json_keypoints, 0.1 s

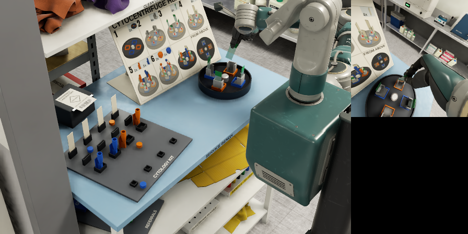R 564 -455 152, 30 4 -95, 28 -96 5, 0, tips 15 38 124, 23 49 125, 6 51 125, -10 43 57, -22 41 52. Base. Camera -343 833 1113, 52 -56 -64, -74 -68 0
{"arm": {"points": [528.3, -459.3, 266.7, 561.7, -445.4, 151.9, 567.2, -464.5, 152.9], "thumb": [15.0, 37.8, 124.4], "index": [23.1, 49.2, 125.3], "middle": [6.1, 51.2, 125.2], "ring": [-9.8, 42.7, 57.2], "little": [-21.6, 41.0, 52.1]}, "base": [0.0, 0.0, 0.000]}

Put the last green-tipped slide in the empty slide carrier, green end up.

{"arm": {"points": [525.0, -470.2, 257.2, 560.3, -458.9, 142.6, 564.9, -478.3, 143.8], "thumb": [16.2, 46.4, 122.1], "index": [23.3, 49.7, 125.1], "middle": [5.7, 48.1, 123.4], "ring": [-9.9, 42.1, 57.4], "little": [-21.0, 40.5, 52.4]}, "base": [0.0, -0.1, 0.000]}
